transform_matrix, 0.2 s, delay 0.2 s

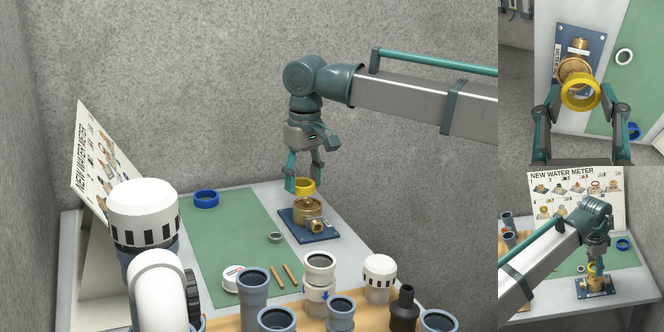R 546 -554 101, 0 0 -100, 97 25 0, 51. Camera 924 369 594, -25 -87 -42, -96 28 -1
matrix: -0.252 0.968 -0.001 0.546 0.968 0.252 0.001 -0.554 0.001 -0.001 -1.000 0.101; gripper: 0.051

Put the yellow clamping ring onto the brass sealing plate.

matrix: -0.487 0.874 -0.001 0.534 0.874 0.487 0.001 -0.550 0.001 -0.001 -1.000 0.088; gripper: 0.047
